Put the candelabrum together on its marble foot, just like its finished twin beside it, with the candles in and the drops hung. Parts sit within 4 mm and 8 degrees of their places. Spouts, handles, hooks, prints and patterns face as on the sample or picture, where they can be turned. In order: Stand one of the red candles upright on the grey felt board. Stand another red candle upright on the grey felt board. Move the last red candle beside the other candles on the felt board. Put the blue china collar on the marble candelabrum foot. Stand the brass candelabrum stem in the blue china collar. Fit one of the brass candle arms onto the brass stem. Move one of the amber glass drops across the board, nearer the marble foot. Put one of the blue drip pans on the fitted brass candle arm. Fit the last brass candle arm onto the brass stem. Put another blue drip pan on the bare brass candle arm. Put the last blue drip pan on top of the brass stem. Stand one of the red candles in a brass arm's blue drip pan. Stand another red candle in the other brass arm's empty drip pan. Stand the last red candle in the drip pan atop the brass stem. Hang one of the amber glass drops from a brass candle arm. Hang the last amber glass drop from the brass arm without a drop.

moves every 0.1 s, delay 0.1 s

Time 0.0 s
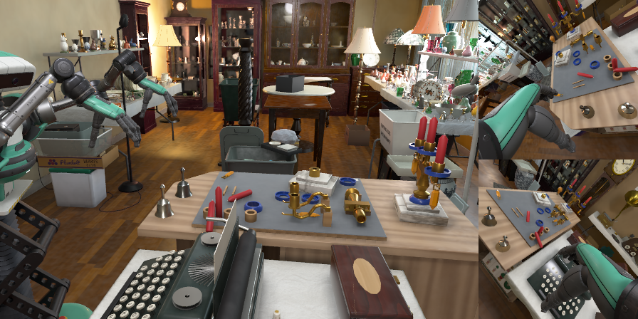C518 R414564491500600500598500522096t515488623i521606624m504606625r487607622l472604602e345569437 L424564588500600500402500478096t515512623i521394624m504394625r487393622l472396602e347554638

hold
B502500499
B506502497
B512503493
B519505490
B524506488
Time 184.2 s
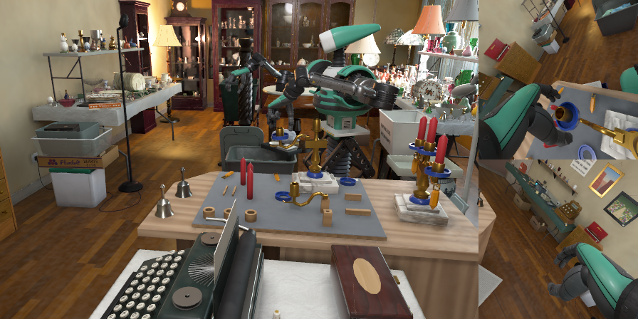C518 R491566759475596491410473466040t515519624i524574625m506574626r490540565l479539560e568560837 L541578603502600497568496426076t515499624i524408625m506407625r490460566l479461559e633549595

L499465501
L499462501
L500464500
L500470500
L500478500
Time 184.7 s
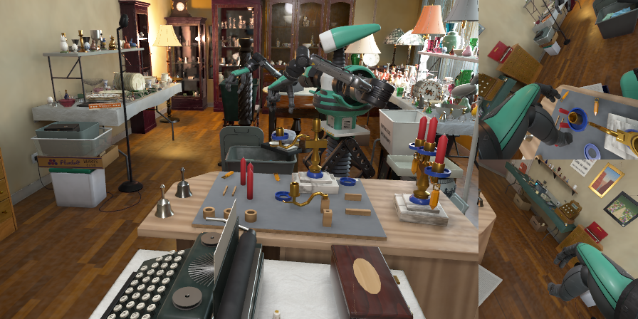C518 R491566759475596491410473466040t515519624i524574625m506574626r490540565l479539560e568560837 L540560603502600497568497426076t515499624i524408625m506407625r490460566l479461559e627546596

L500486500
L500494500
hold
hold
hold
B500500505
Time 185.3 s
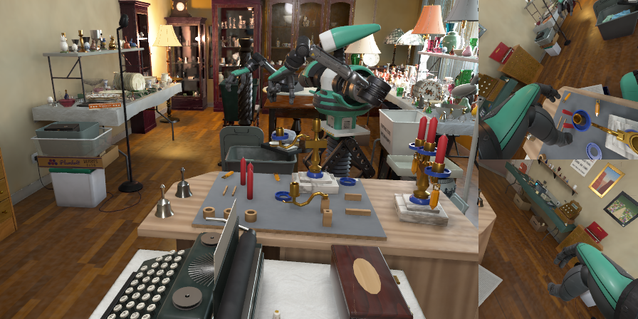C518 R491566759475596491410473466040t515519624i524574625m506574626r490540565l479539560e568560837 L540553603502600497568496426076t515499624i524408625m506407625r490460566l479461559e624545596

B499499514
B498498525
B498497534
B497496543
B496496551
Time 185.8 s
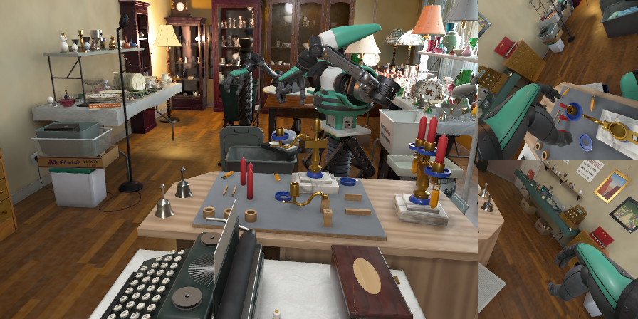C518 R489566749476596489413473458040t515519624i524574625m506574626r490540565l479539560e561560834 L552553597502600497574496432076t515499624i524408625m506407625r490460566l479461559e633545597

B496495559
B496495565
B496494570
B495494575
B495493578
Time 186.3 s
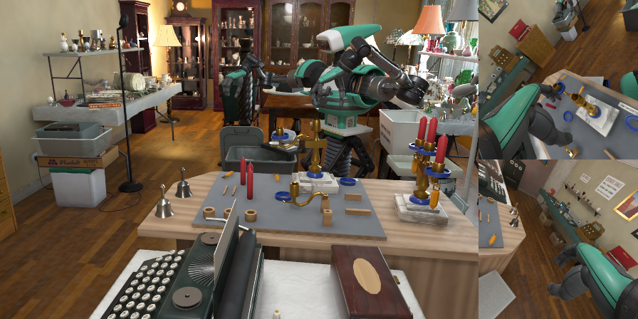C518 R488566719479596483426474438040t515519624i524574625m506574626r490540565l479539560e539560820 L586553587503600498588496452076t515499624i524408625m506407625r490460566l479461559e664545605

B495493579
B495493579
B494493579
B493494577
B494494573
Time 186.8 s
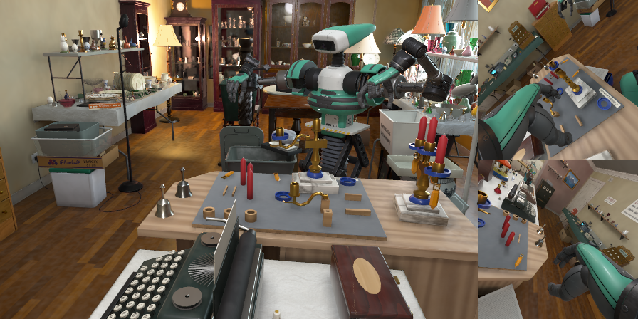C518 R496567681486597478447474419040t515519624i524574625m506574626r490540565l479539560e516560795 L628554583504600500598496480076t515499624i524408625m506407625r490460566l479461559e699545627

B495495567
B496495561
B497496554
B498496546
B499496537
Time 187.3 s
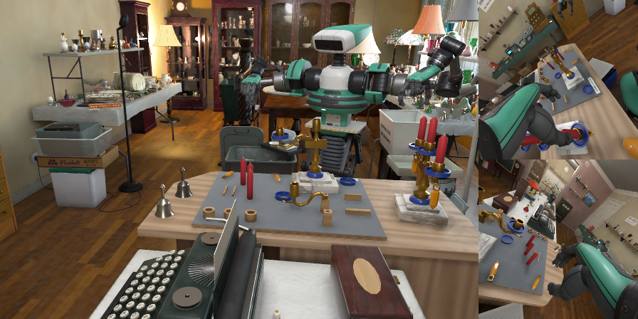C518 R513566657491596475468473409040t515519624i524574625m506574626r490540565l479539560e504559771 L664553594503600500600497504076t515499624i524408625m506407625r490460566l479461559e724545654

B499497528
B499499519
B500500509
B500500505
B500499511
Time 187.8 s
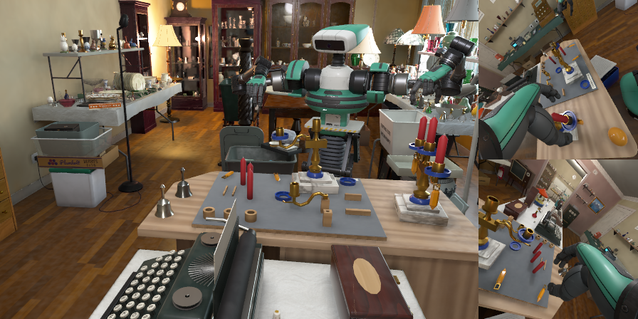C518 R519566649493596475475474407040t515519624i524574625m506574626r490540565l479539560e501559760 L675553598504600500599497512076t515499624i524408625m506407625r490460566l479461559e731545664

B501498522
B501498532
B501497541
B502497550
B502496558
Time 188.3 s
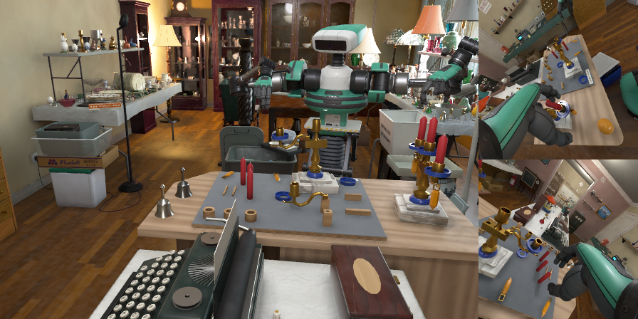C518 R528566638496596474486474405040t515519624i524574625m506574626r490540565l479539560e498559748 L689553604504600501597496523076t515499624i524408625m506407625r490460566l479461559e736545674

B502496564
B501496569
B501496573
B501496576
B503495579
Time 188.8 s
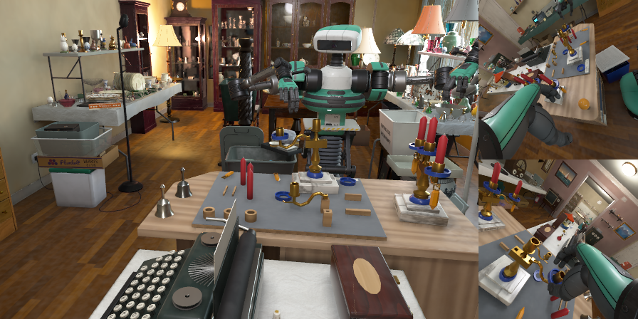C518 R555566617503596473511473404040t515519624i524574625m506574626r490540565l479539560e497560715 L718553626503600501588497547076t515499624i524408625m506407625r490460566l479461559e745545702

B504495580
B504495579
B504494577
B503494573
B502496568
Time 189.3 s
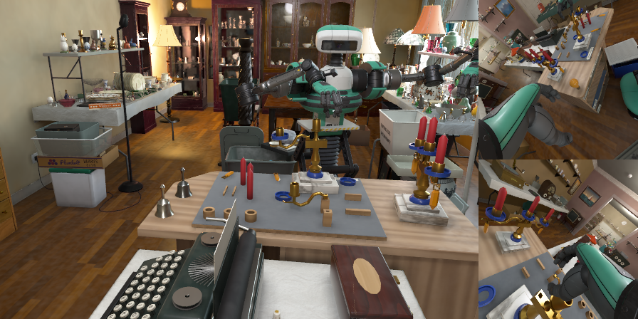C518 R591566600510596476539474412040t515519624i524574625m506574626r490540565l479539560e508560676 L745554657503600502570496571076t515499624i524408625m506407625r490460566l479461559e748545737

B502497562
B502496555
B502496548
B502498539
B501499529
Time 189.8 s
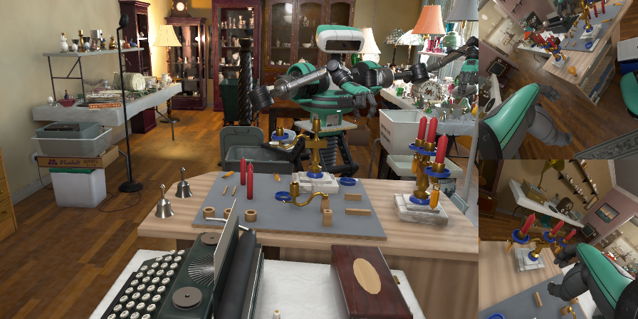C518 R619566595515596478557474422040t515519624i524574625m506574626r490540565l479539560e522560651 L757553684502600503553497584076t515499624i524408625m506407625r490460566l479461559e742545765

B500499519
B500499510
hold
hold
hold
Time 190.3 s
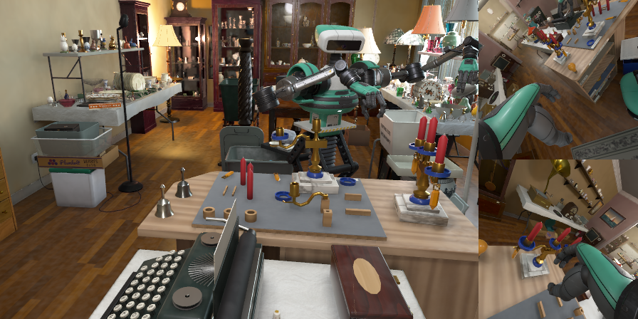C518 R625566595516596479560473425040t515519624i524574625m506574626r490540565l479539560e527560645 L759553691502600503549497587076t515499624i524408625m506407625r490460566l479461559e739545772

hold
hold
hold
Re498491501
Re493484503
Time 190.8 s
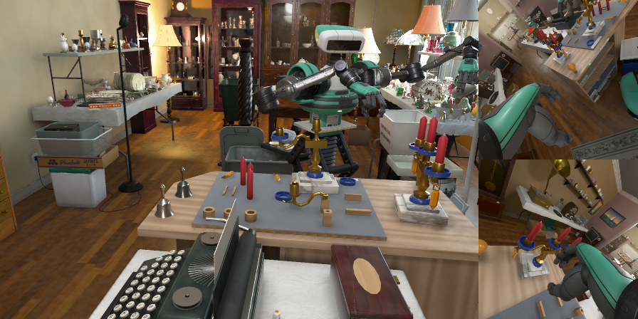C518 R625566595516596479560474425040t515519624i524574625m506574626r490540565l479539560e527560645 L759553690502600503549496587076t515499624i524408625m506407625r490460566l479461559e740545772

Re494483503
Re495485503
Re496484503
Re496486503
Re497487502
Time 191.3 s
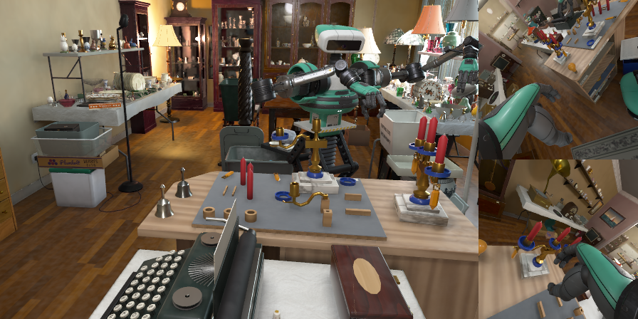C518 R625566595517596479560473425040t515519624i524574625m506574626r490540565l479539560e524552646 L759553690502600503549496587076t515499624i524408625m506407625r490460566l479461559e740544772

Re497489502
Re498489502 Le500500499
Re499487502
R500500500500500501500e498488503 Le499500500
Re498487503
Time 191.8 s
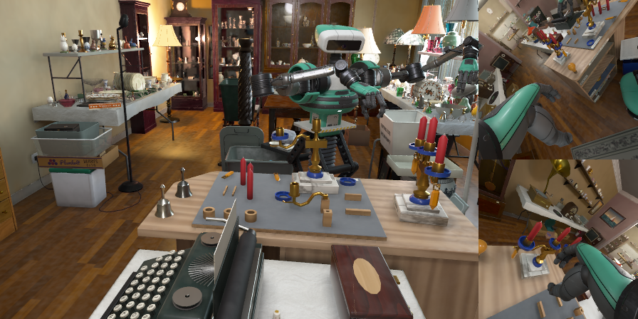C518 R625566595517596479560474425040t515519624i524574625m506574626r490540565l479539560e523546648 L759553690502600503549496587076t515499624i524408625m506407625r490460566l479461559e740545772

R499499500
Re499495502
hold
hold
hold
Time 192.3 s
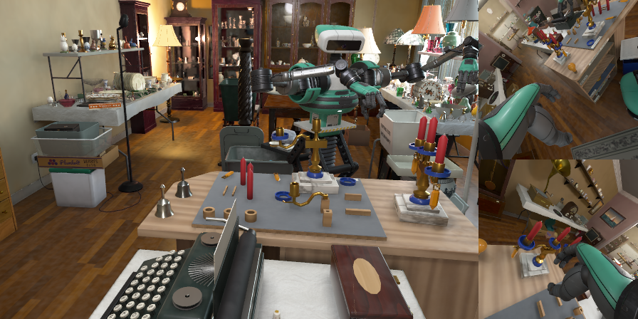C518 R625566595516596479560474425040t515519624i524574625m506574626r490540565l479539560e522542649 L759553690502600503549496587076t515499624i524408625m506407625r490460566l479461559e739545772

R499500500
R494503497500504500500t500495500i500505500m500505500
R488506493501510499500
R483508490502514499500
R479510487502516499500
R478511486502518499500
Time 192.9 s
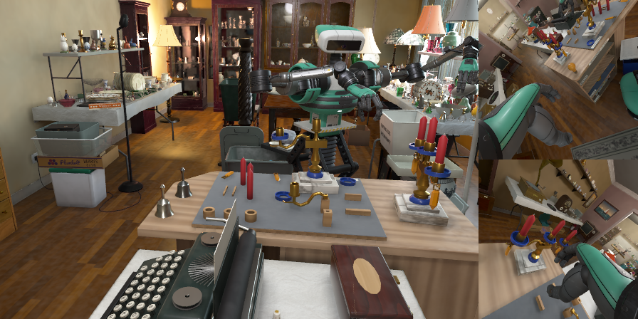C518 R620569592514597479550475417049t515515624i524579625m506579626r490540565l479539560e521543650 L759553690502600503549496587076t515499624i524408625m506407625r490460566l479461559e740544772

R478511486503518499500
R478511486503518499500
R477511486502518499500
R477511486502518500500
R477511486502518500500
